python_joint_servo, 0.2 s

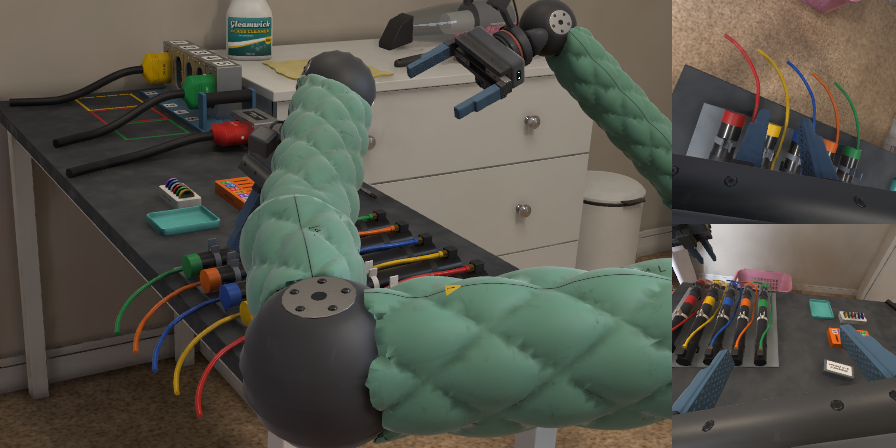R joints -16 49 53 125 97 -73 137, 536 -607 216, 78 48 -39, 61 -73 32, 110. L joints 83 9 -81 100 -124 105 131, 748 -180 114, 45 13 -88, 68 -69 24, 30. Torso joints 458. Camera 560 906 553, 7 -93 -35, -100 -9 3
right.servo_j([-0.284, 0.860, 0.929, 2.183, 1.694, -1.275, 2.390])
right.gripper.move(0.110)
left.servo_j([1.443, 0.157, -1.405, 1.739, -2.166, 1.839, 2.284])
left.gripper.move(0.030)
torso.move(0.458)

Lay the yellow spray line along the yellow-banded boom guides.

right.servo_j([-0.285, 0.856, 0.928, 2.184, 1.693, -1.274, 2.386])
left.servo_j([1.467, 0.139, -1.454, 1.683, -2.097, 1.792, 2.391])
torso.move(0.461)
